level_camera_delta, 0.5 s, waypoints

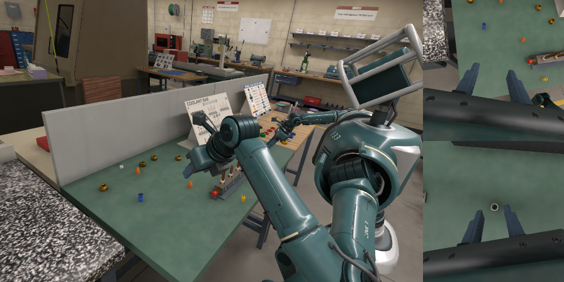R 394 535 1187, -49 86 12, 23 0 97, 36. L -6 321 506, -37 79 49, 80 0 60, 50. Base. Camera 586, 4 42 91, 99 -10 0

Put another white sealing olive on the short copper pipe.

R482535505 L500500500500500500500 B500500500
